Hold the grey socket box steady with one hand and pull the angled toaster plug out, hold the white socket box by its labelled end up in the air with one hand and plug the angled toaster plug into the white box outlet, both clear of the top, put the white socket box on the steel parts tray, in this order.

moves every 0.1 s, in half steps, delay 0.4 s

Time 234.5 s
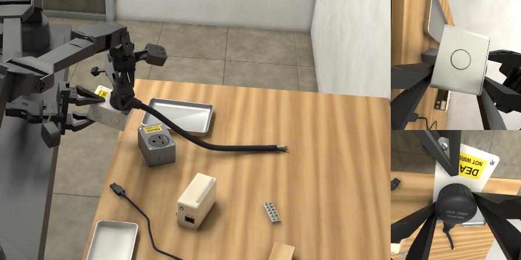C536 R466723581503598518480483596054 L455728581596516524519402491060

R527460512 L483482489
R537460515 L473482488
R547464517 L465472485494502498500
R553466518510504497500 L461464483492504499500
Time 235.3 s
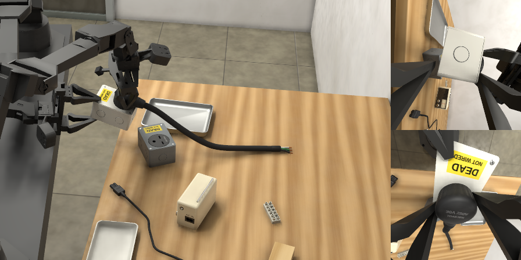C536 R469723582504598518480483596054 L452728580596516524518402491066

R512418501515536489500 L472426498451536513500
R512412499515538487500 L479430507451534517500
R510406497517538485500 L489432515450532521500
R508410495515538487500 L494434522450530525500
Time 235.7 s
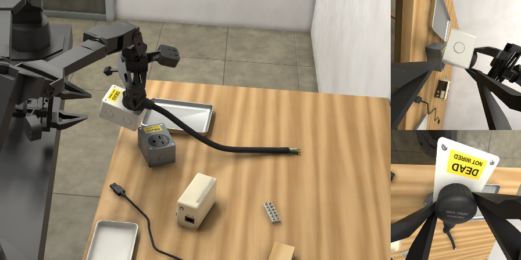C536 R474724582505598518487483598054 L447725579597520514520402498066

R506416494515532487500 L502434528450530527500
R504420494513526489500 L510436533450528531500
R502424498513516489500 L516438535452526531500
L521442538452524533500
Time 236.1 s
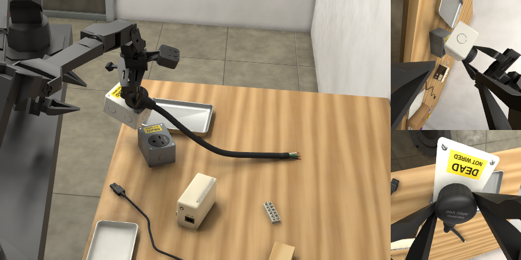C536 R476721581512598516508483598054 L443719580595530491531407517066

L529442542451526537500
L537444547449526541500
R502430504 L545446547449526542500
L549452546449526542500
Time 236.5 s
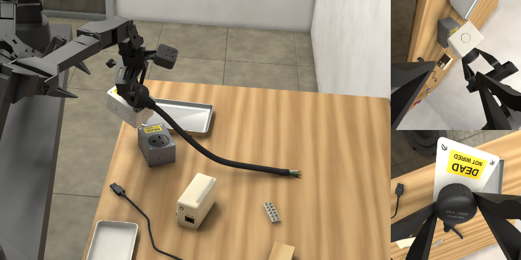C536 R477719580516598514521482596054 L444713585586541469550420533066

L553454538453528541500
L558460532457528541500
L565472523461528541500
L567484513463528543500
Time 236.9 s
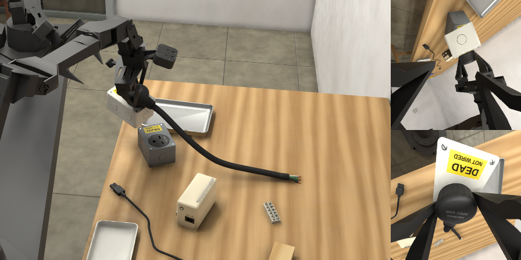C536 R477719580516598514521483596054 L449708592570548447571444543066

L575488495463528543500
L580490480465530542500
L574488469469528536500
L565486464476524528500
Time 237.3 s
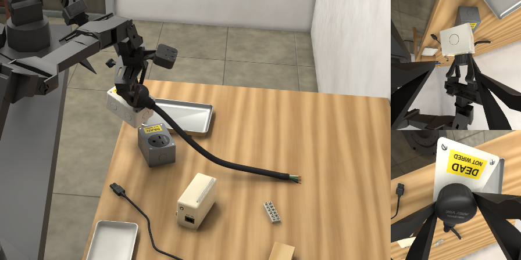C536 R477719580516598514521483596054 L458707597549549428587472540066

L551484463483518517500
L536482466489512509500
L526480476
L517478485
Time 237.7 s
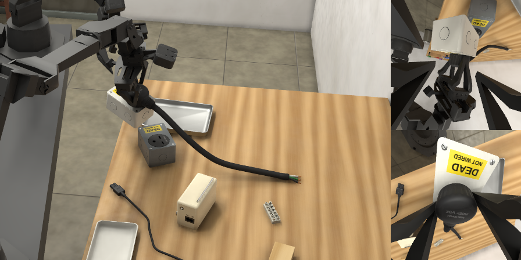C536 R477719580516598514521483596054 L470708595526545415596501529066

hold
L510478495494500498500
L508478497
hold
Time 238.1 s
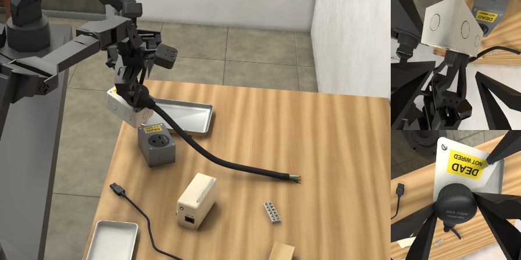C536 R477719580516598514521483596054 L474709591517543411597509523066

hold
L507476488496500496500
L505478480
L506482470496502498500
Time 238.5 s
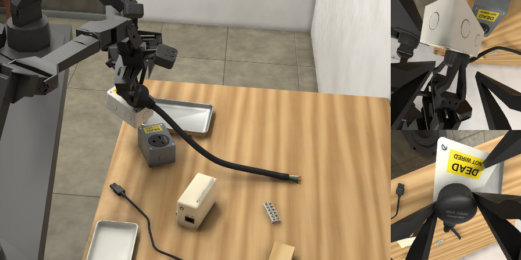C536 R477719580516598514521483596054 L475709590516543411597510522066

L503486460
L503488454
L503492454
L505492456
L505492458
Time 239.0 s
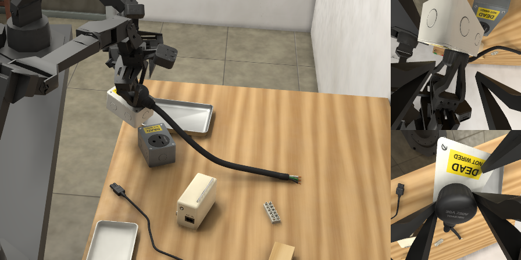C536 R477719580516598514521483596054 L475709589516542411597510522066

L507490458494500496500
L507488460
L507484464
L504480472
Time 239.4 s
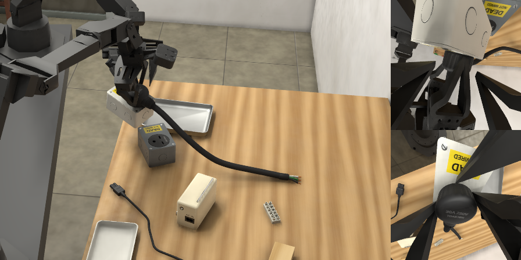C536 R477719580516598514521483596054 L476712583515543411597510521066

L503478480
hold
hold
L505474490494500498460
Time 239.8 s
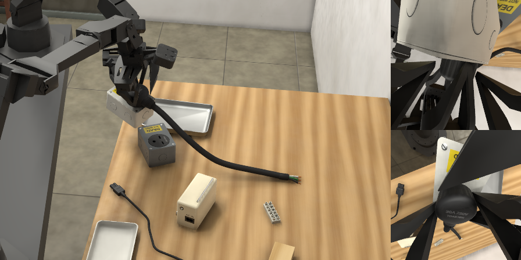C536 R477719580516598514521483596054 L476714579515543411597510521066

L503474490494500498460
L501474488494500498460
R504432504 L501474490494500498490
L501474490494500498490
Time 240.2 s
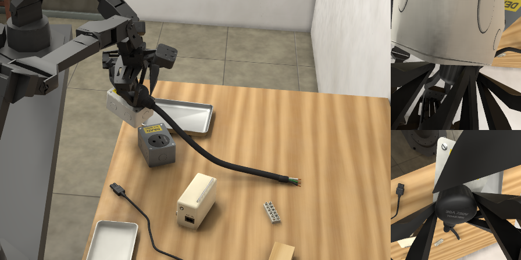C536 R477719580516598514521483596054 L476714577515542411597510521066

L501474490496500498490
hold
hold
hold
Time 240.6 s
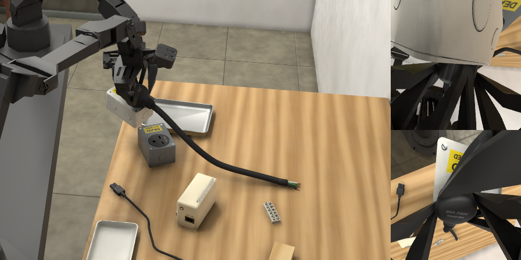C536 R476719580516598514521483596054 L477714577515542411597510522054

hold
R504436504513502493510 L501466488494502496500
R504442504513502493508 L499456488492502493500
R502448502510502495500 L499442488490502493500
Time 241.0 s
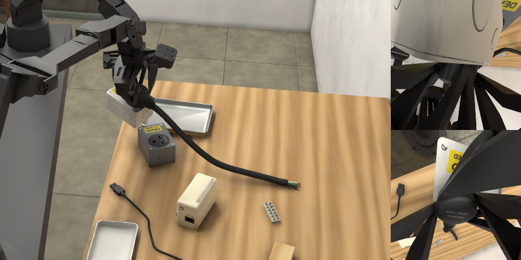C536 R476719580516598514521483596054 L477714577515543411597510522054

R502462500 L499420488487500491500
R504468496506500496500 L499414486485500491500
R506466494508498497500 L499412486
R511458493512488497500 L499410486
R513446491519478493500 L499412486485502489500
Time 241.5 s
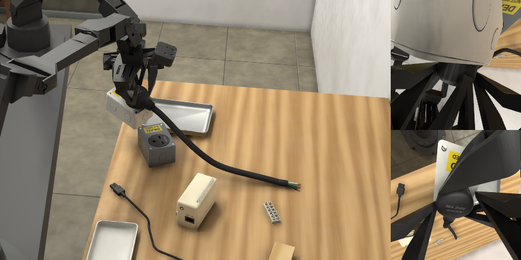C536 R476717580517597515521482596062 L477715577515543411597510522054

R517432489525474486500
R519422489530476478500
R515416491534484470500
R507414492534492466504 L501412488
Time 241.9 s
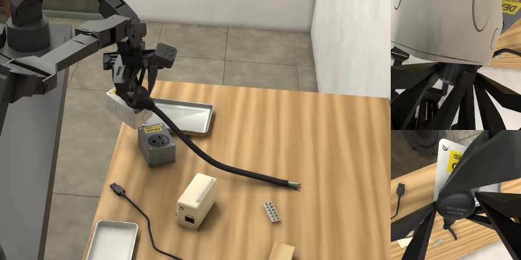C536 R476718579516598516519482596062 L477715577515543411597511522054

R497416482528496470500 L506410494485498489500
R484422471520498477500 L512408505485496487500
R469434454 L527410520481490485500
R460446441 L541414539479484482500
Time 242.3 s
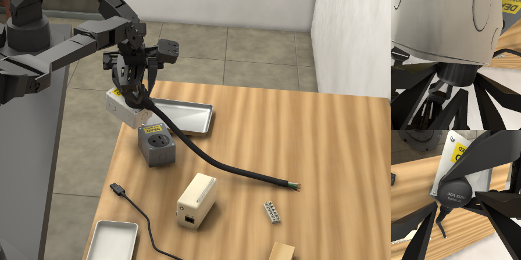C536 R478713578520594528504471595062 L477715577515543411597511521054

R458456441 L562426563477476482500
R461462449 L578438582477470482500
R472466468 L586454588477468484500
L588468586477468486500
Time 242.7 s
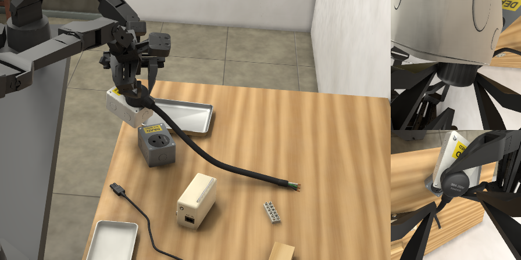C536 R478706573529588537499461592066 L477714577516542411597510522054

L582472582477470488500
L579478576477472488500
L571494567481474489500
L568506561483476489500
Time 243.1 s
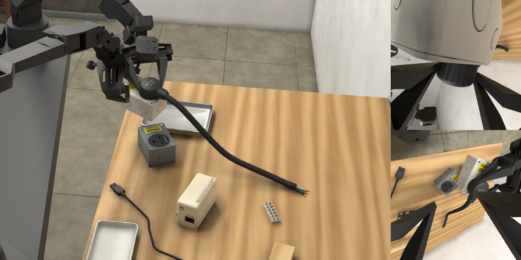C536 R472704565530588537499461592066 L486715588529536411594505533054

L562512555483480489500
L559516548483482489500
L549514540485484491500
L540510531487488491500
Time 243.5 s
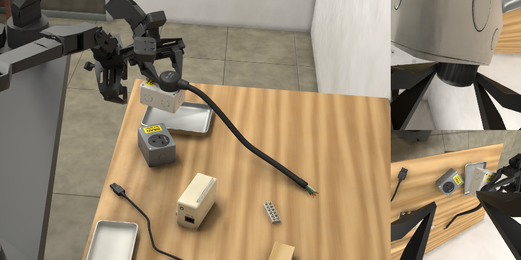C536 R471704564530588537499461592066 L497718600543528414589503546054

L529504518489492491500
L522496508
L518490501491496489500
L518482499
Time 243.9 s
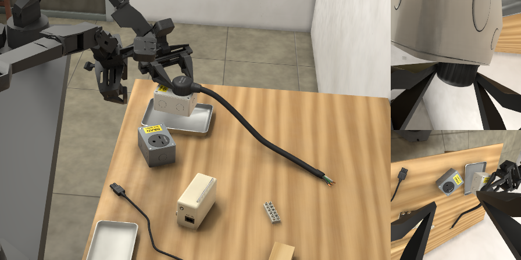C536 R471704564530588537499461592066 L505726608552523418584502554054

L516482497
L514484497492498493500
L512484499494498496500
L510482499
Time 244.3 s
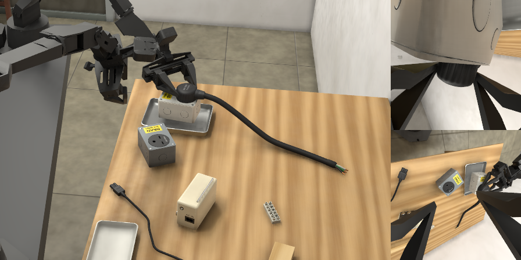C536 R471704564530588537499461592066 L507733610554522419583503556054

L510480501496498496500
L510484501
L510484501498500496500
hold
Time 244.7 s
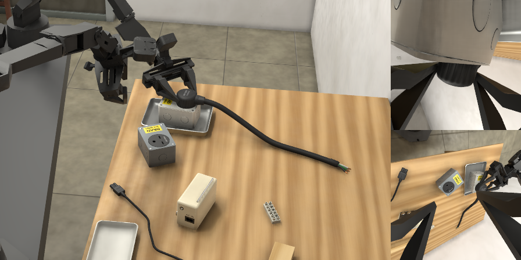C536 R471704564530588537499461592066 L507737611555522419582503557054

hold
hold
L508482501498500494512
hold
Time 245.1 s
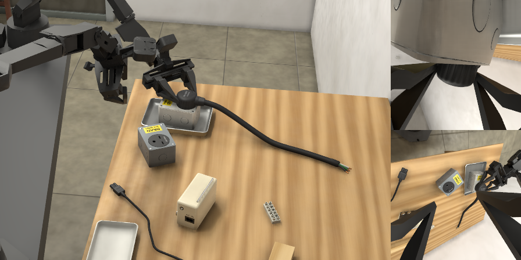C536 R471704564530588537499461592066 L507738611555522420582504557054

hold
hold
L506476500
L502464504496500494500
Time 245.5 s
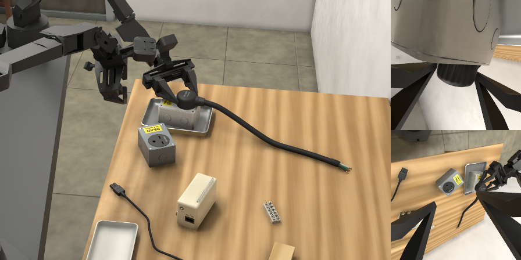C536 R471704564530588537499461592066 L507738611555522419582504557066

L491450511
L478434523494500494500
L465418542
L449418563
L436426578
L426436583
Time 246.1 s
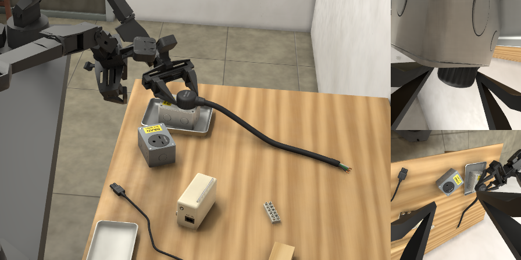C536 R471704564530588537499461592066 L506738611555523419582504557066

L426444577
R498470502 L433452565
L451460547498500494500
L472466528
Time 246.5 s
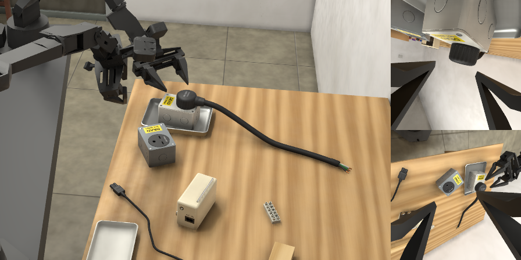C536 R471704564530588537499461592066 L499732619555522419582504557066

hold
hold
hold
L502474502
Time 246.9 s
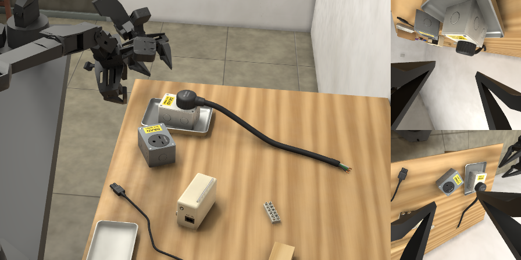C536 R471704564530588537499461592066 L487727630555522419582504557066

hold
hold
hold
hold
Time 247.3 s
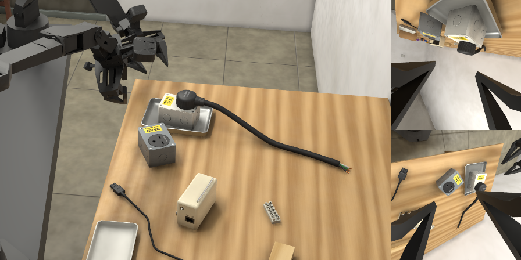C536 R471704564530588537499461592066 L486727631555522419582504557066

hold
hold
hold
hold
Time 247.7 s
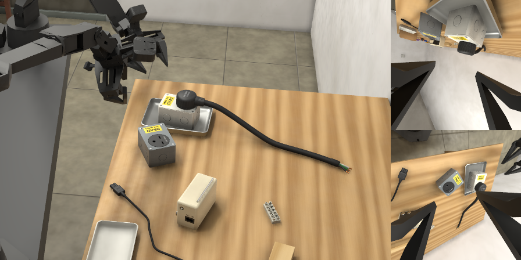C536 R471704564530588537499461592066 L486727631555522419582504557066

hold
hold
hold
hold
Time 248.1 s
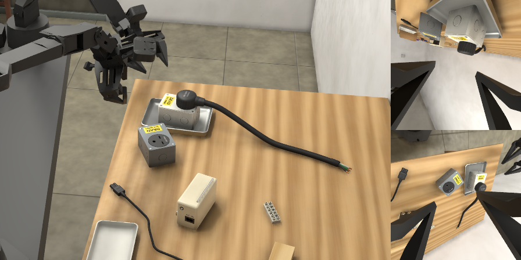C536 R471704564530588537499461592066 L486727631555522419582504557066

done
